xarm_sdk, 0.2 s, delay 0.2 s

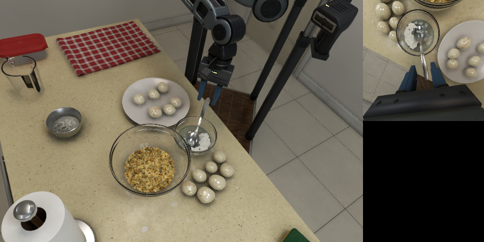R 682 -119 130, 18 -2 -98, -10 -99 0, 36. Camera 1264 -128 717, -62 -6 -78, -24 96 12
arm.set_servo_cartesian([682.1, -119.2, 130.2, 180.0, -10.6, -5.9])
arm.set_gripper_position(329)

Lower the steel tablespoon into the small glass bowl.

arm.set_servo_cartesian([654.4, -116.6, 195.3, 180.1, -18.0, -5.9])
